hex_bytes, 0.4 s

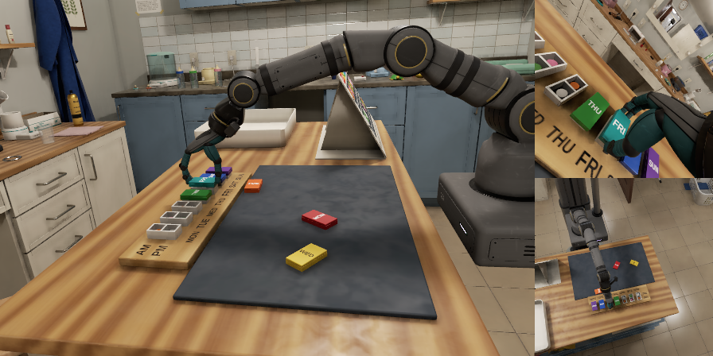R -157 284 798, 0 100 0, -98 0 20, 52, tips 13 8 105, 20 73 105, 5 73 105. Base. Camera 332, -2 34 94, 100 6 0

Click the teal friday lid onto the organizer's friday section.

7FE80886D8007FB7FD893800800800800800800800800800800800800
